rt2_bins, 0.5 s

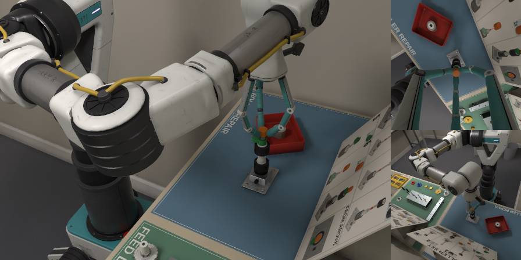R 508 6 930, 0 0 -100, 47 -88 0, 14, tips 0 -13 198, 13 7 199, -11 6 199. Camera 705 -646 1476, -38 68 -62, 90 44 -7

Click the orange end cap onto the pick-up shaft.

0 129 128 120 128 128 128 255 128 128 128 128 128 128 128 128 128
